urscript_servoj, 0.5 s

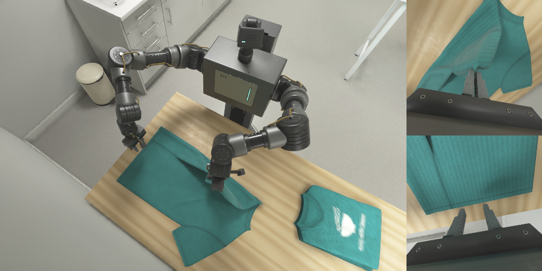R joints 119 34 -125 94 -70 21 -119, 563 -318 886, 1 0 -100, 100 -8 1, 40. L joints 124 10 -120 83 -71 36 89, 573 127 966, 0 0 -100, 95 31 0, 4. Torso joints 599. Base. Camera 836 206 1937, -40 -22 -89, -46 89 -1
servoj([2.0695, 0.6002, -2.1789, 1.6400, -1.2236, 0.3729, -2.0757]) # right
rq_move(163) # right
servoj([2.1574, 0.1698, -2.0901, 1.4524, -1.2375, 0.6221, 1.5477]) # left
rq_move(246) # left
set_torso([0.599])
set_base([0.000, 0.000, 0.0000])

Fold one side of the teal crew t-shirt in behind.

servoj([2.0705, 0.5991, -2.1787, 1.6397, -1.2245, 0.3734, -2.0752]) # right
servoj([2.3088, 0.3017, -2.0479, 1.7876, -1.1869, 0.6400, 1.6453]) # left
rq_move(242) # left
set_base([0.000, 0.000, 0.0003])
